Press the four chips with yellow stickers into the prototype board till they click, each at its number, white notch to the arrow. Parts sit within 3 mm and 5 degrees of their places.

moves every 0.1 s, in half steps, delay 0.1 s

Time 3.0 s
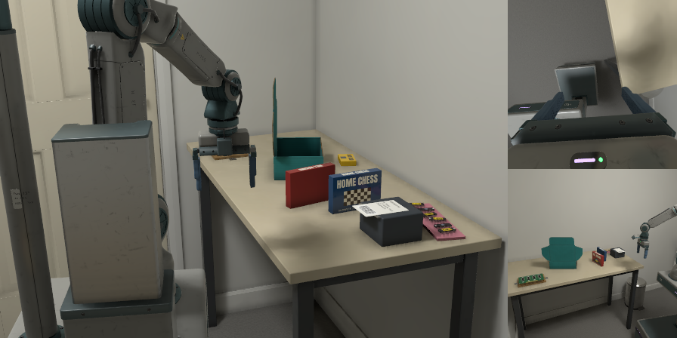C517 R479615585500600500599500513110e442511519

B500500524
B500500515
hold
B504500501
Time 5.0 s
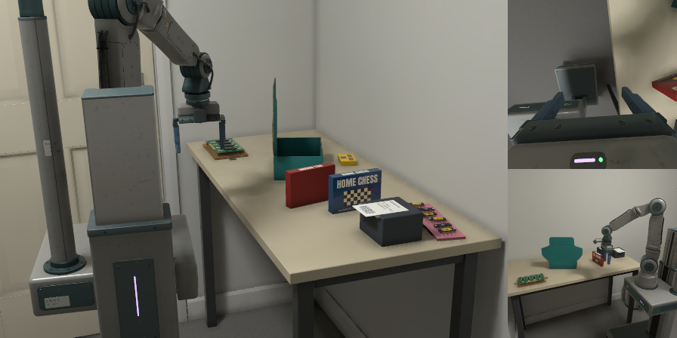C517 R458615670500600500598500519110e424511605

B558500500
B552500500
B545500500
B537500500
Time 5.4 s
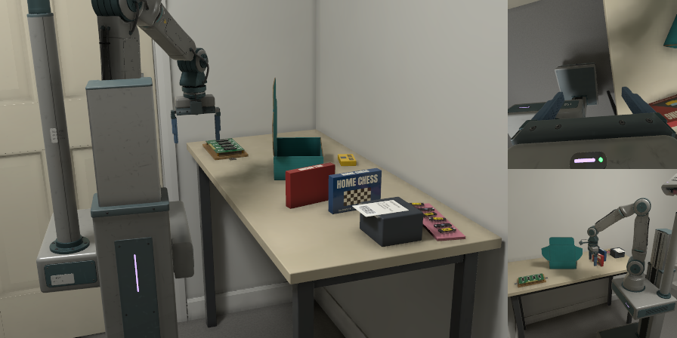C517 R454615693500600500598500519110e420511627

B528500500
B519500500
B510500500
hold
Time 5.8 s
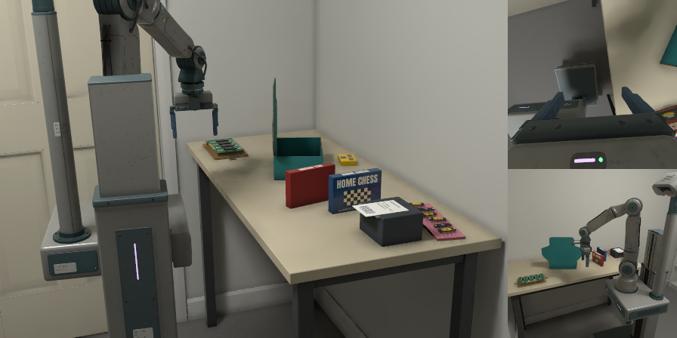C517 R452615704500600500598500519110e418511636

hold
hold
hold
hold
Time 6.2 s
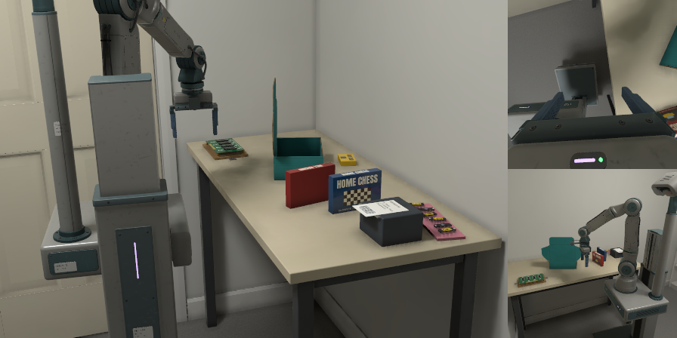C517 R452615704500600500598500519110e418511636

B500500498
B501500493
B502500485
B504500476
B505500468
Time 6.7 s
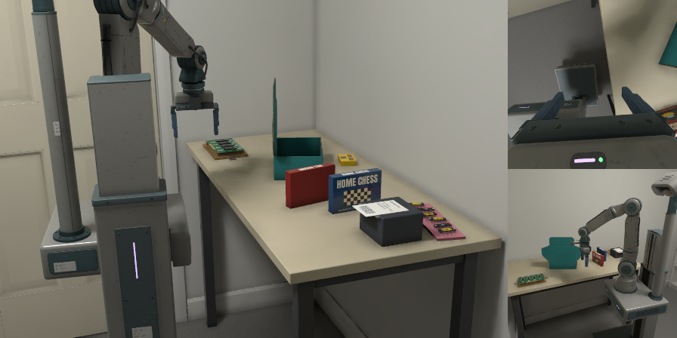C517 R454615704500600500599500516110e419511637

B505500461
R502500500 B506500454
B507500448
B508500442
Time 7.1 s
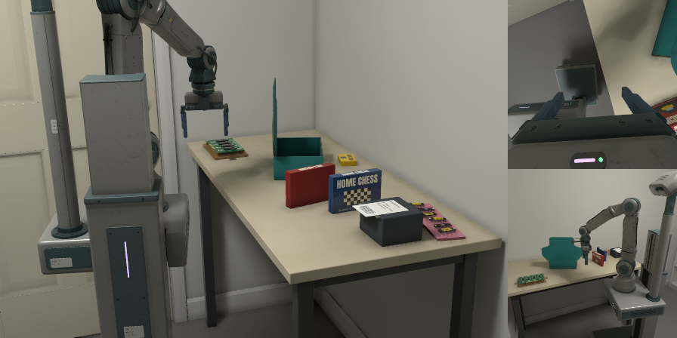C517 R463615701500600500600500505110e421511639

R500500500 B509499437
B510499431
B511499426
B511499422
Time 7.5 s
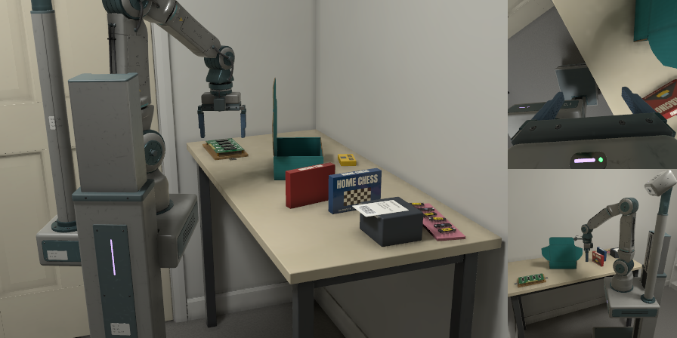C517 R477615696500600500599500486110e424511643

R500500498 B511499419
B512499416
B512499413
B513499411
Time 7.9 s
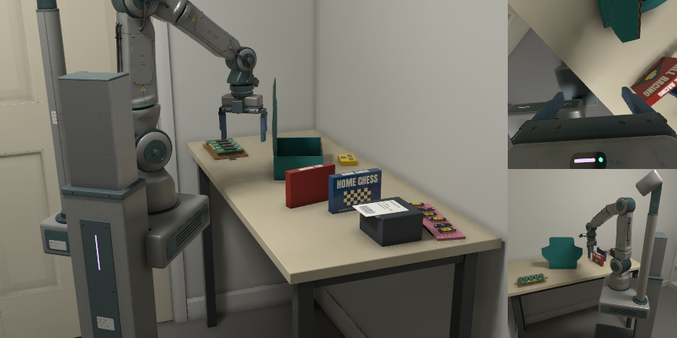C517 R493615685500600500593500464110e429511646

B512499411
B513499411
B512499411
B512499412
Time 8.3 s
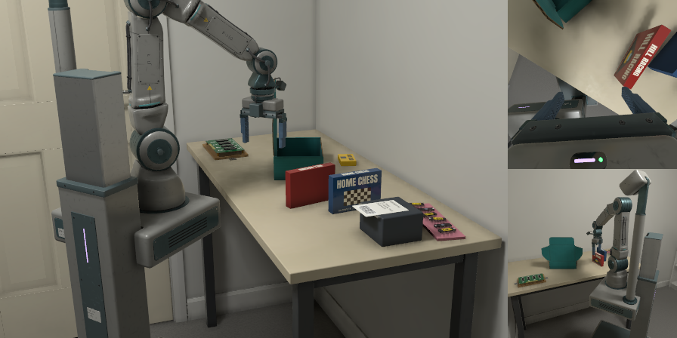C517 R507615670500600500581500441110e435511648

B512499414
B512499417
B511499420
B511499425
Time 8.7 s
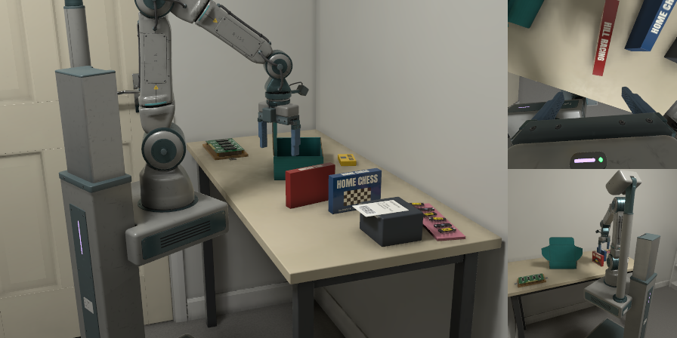C517 R516615653500600500564500423110e441511649

B510499429
B509499435
B508499440
R500500500 B508499446
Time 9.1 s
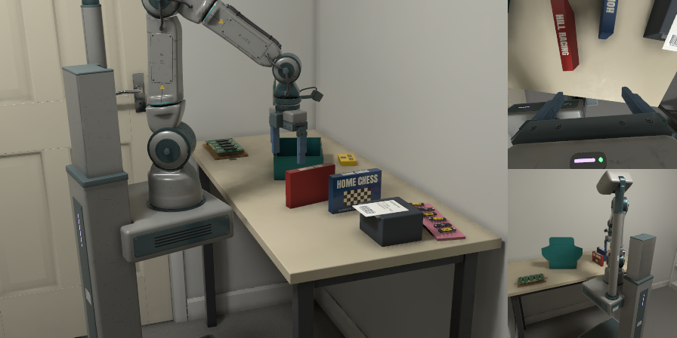C517 R520615637500600500548500412110e445511648

B507499452
B506499459
B505499466
B504499474
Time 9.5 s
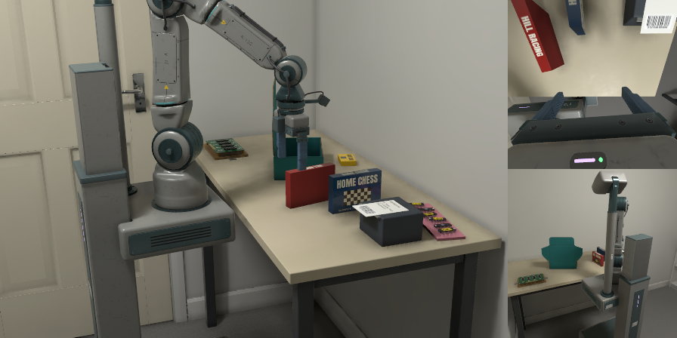C517 R521615626500600500536500407110e449511647

B503499481
R500500502 B501499489
hold
hold
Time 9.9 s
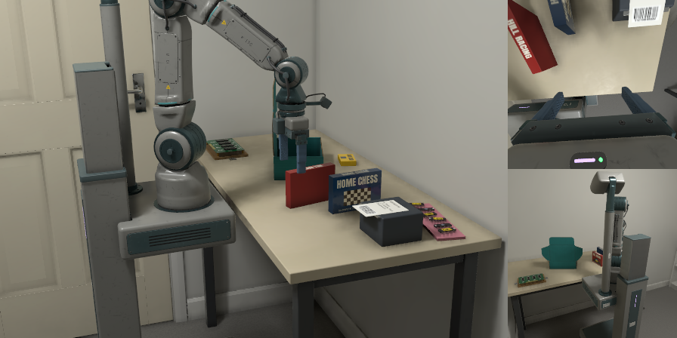C517 R521615622500600500531500405110e450511647

hold
R515500497500500500470 B500500500
R532502493
R560504487
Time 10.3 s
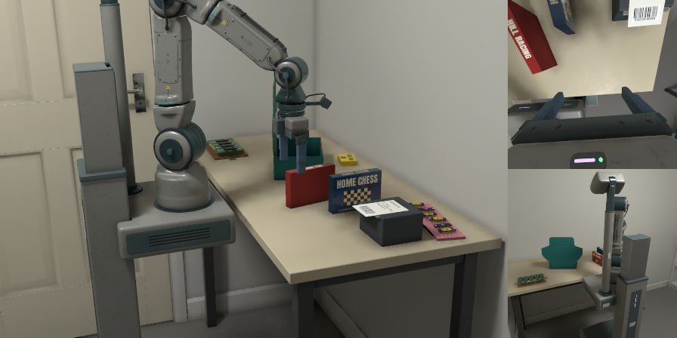C517 R523615622500600500531500405093e452511646

R584506485
R601506480500502500500
R608506478
R610506478
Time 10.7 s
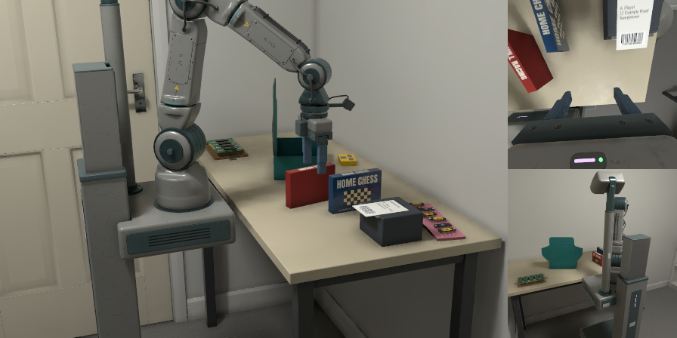C517 R541617619499600500530501405080e471514641

R610504478499502498500
R609502480
R609500480
R610506478500502500500
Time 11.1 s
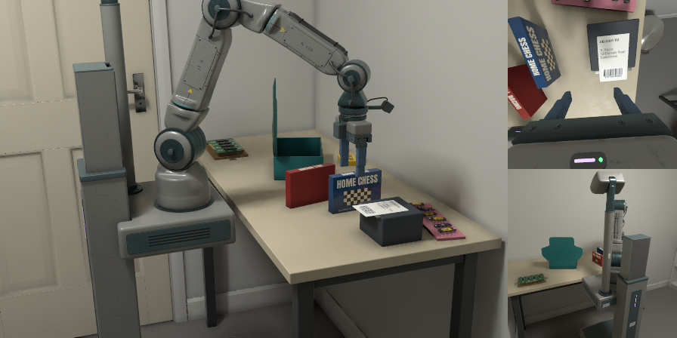C517 R563617614500600500529500404080e489521636

R608514476
R604526475
R602532476
R604532477
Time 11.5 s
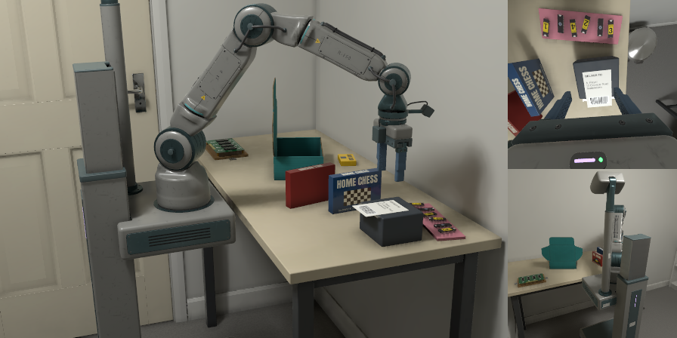C517 R586621609499600500528500404080e508534632

R606528477
R605530479
R601536482499502498500
R576550489
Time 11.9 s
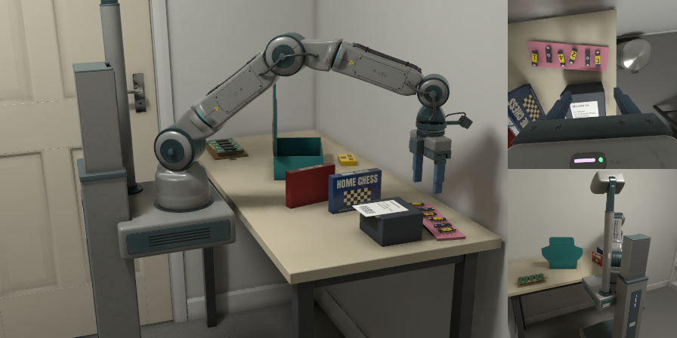C517 R607628605499600500528500404080e526555627

R549560493
R524552495
R511536496500500498500
R502516499
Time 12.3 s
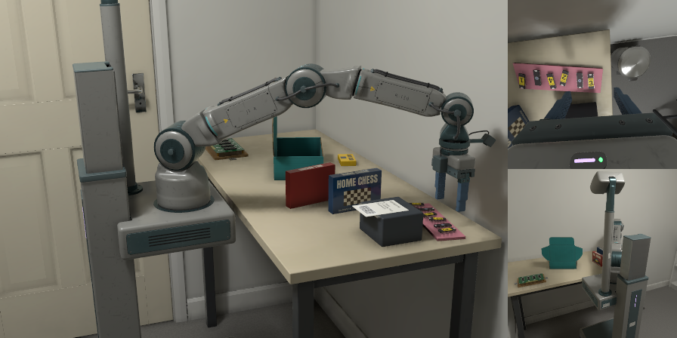C517 R616639604500600500528500404080e532567626

hold
hold
hold
R498508501500502500460
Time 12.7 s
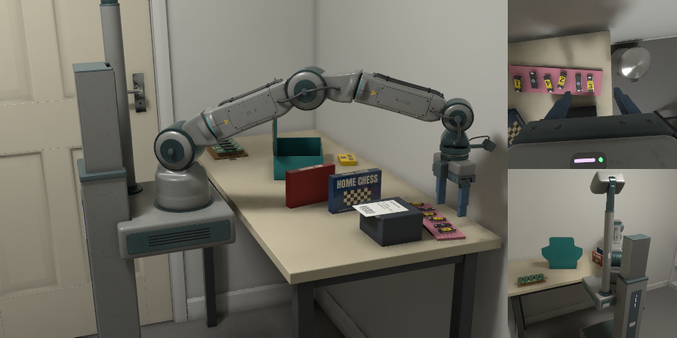C517 R616640604500600500528500404080e532567626

R493520503500502500460
R491536504500504500460
R489544504500504500475
R489540502500504500500
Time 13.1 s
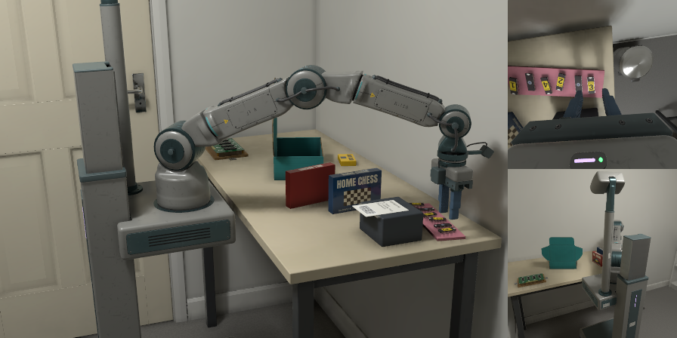C517 R615647604500600500525500403020e532566626

R493526503
R498510501
hold
hold
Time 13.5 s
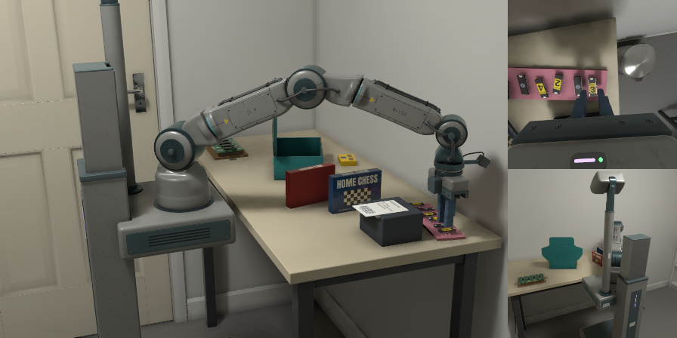C517 R614650605500600500524500403020e532566626

R500510498
R500518498500502500500
R502520499
R502514499
R500508500
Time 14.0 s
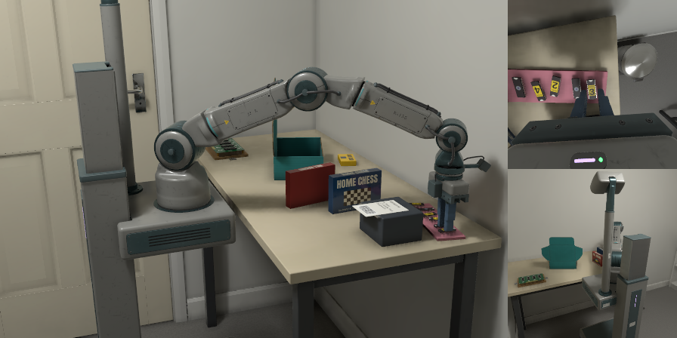C517 R614653604500600500523500403020e533568626

hold
hold
R500500500500500500480
hold
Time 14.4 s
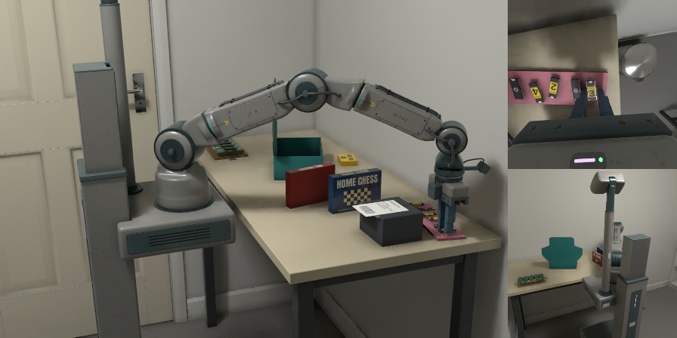C517 R614654604500600500523500403019e533568626

hold
hold
R500498500
R498486501
R494470509
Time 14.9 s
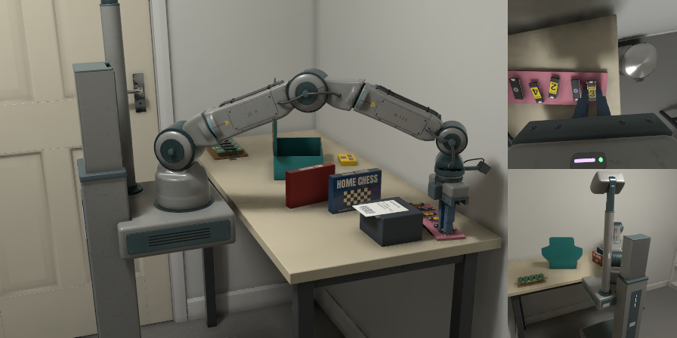C517 R614653604500600500523500403013e532567626

R482446527
R469430546
R454426563
R446432574
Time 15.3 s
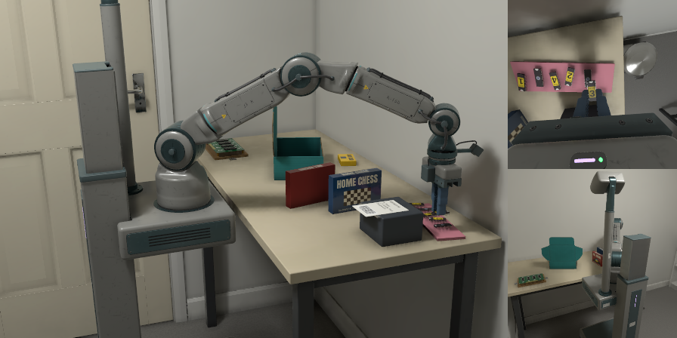C517 R608640613500600500523500403013e526554631

R443440579
R442444583
R439450584
R439454586500498500500
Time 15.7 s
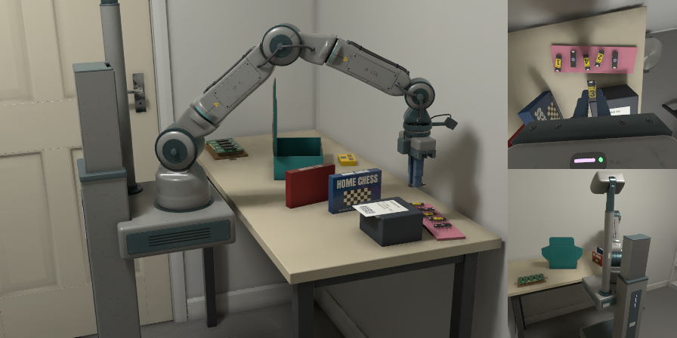C517 R596629630500600500523500403013e514538641

R439456586
R439456586
R439456586
R436458588
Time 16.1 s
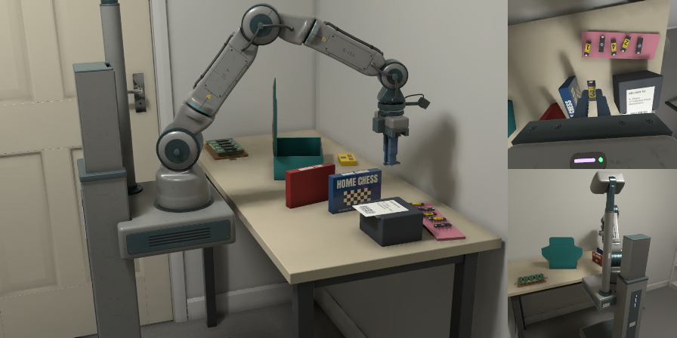C517 R583619647501600499524499403013e501527648

R438458588
R438458588
R439456586501498502500
R439456586
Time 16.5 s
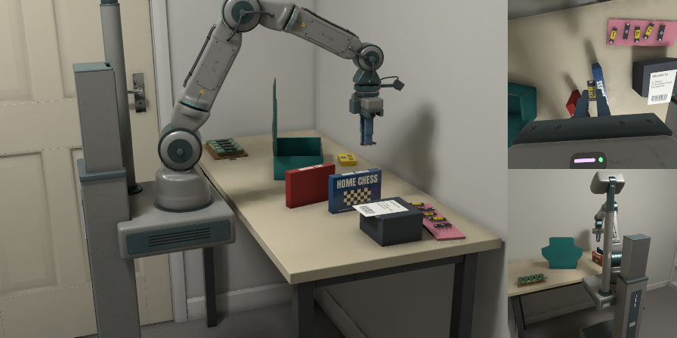C517 R570611666500600500525500403013e488520653

R439454586
R439454586
R437452584
R438452582
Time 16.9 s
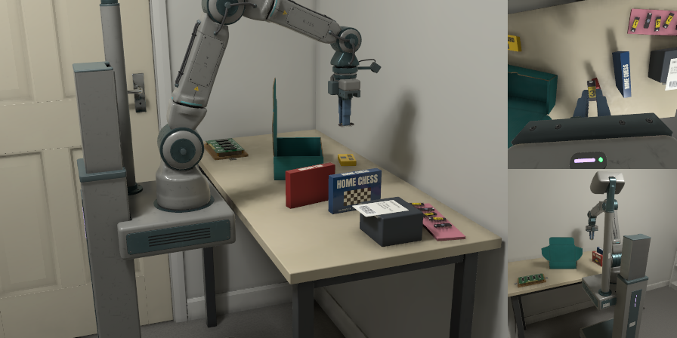C517 R558601684500600500525500403013e477516656

R438450582
R438450582
R436450582
R434452581
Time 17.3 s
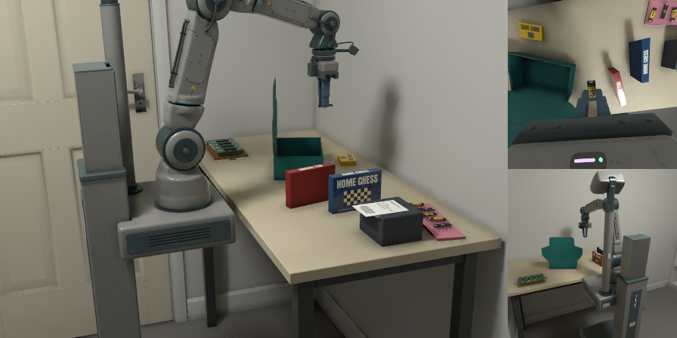C517 R545591701500600500525500403013e469514658

R434452581
R434454581
R434456581
R431458583
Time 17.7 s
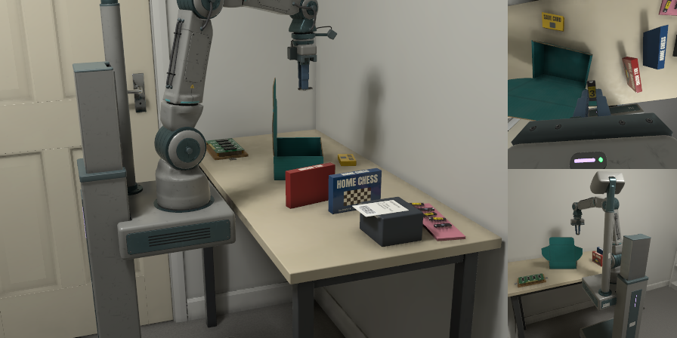C517 R531581717500600500525500403013e465513659

R431464585
R429472584500498500500
R427482584
R425492585
